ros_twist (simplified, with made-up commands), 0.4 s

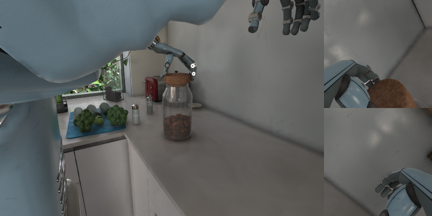R 548 -50 426, 0 0 -100, 100 0 0, 108, tips 16 23 126, 25 155 127, 7 155 127, -11 156 122, -28 156 103. L 551 333 274, -3 -4 -100, -91 42 1, 108, tips 16 -14 123, 27 -144 131, 7 -144 129, -12 -137 125, -28 -156 103. Camera 135 -313 380, 44 85 -31, 89 -46 -1

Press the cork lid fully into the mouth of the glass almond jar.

right_twist: {linear: {x: 0.000, y: 0.000, z: -0.001}, angular: {x: 0.00, y: 0.00, z: 0.00}}
right_gripper: {position: 0.108}
right_thumb: {thumb_x: 0.000, thumb_y: 0.000, thumb_z: 0.000}
right_index: {index_x: 0.000, index_y: 0.000, index_z: 0.000}
right_middle: {middle_x: 0.000, middle_y: 0.000, middle_z: 0.000}
right_ring: {ring_x: 0.000, ring_y: 0.000, ring_z: 0.000}
right_little: {little_x: 0.000, little_y: 0.000, little_z: 0.000}
left_twist: {linear: {x: -0.026, y: 0.013, z: 0.118}, angular: {x: 0.00, y: 0.00, z: 0.00}}
left_gripper: {position: 0.108}
left_thumb: {thumb_x: -0.001, thumb_y: -0.010, thumb_z: 0.007}
left_index: {index_x: -0.005, index_y: -0.030, index_z: -0.011}
left_middle: {middle_x: -0.001, middle_y: -0.032, middle_z: -0.005}
left_ring: {ring_x: 0.000, ring_y: -0.045, ring_z: -0.006}
left_little: {little_x: 0.000, little_y: 0.000, little_z: 0.000}
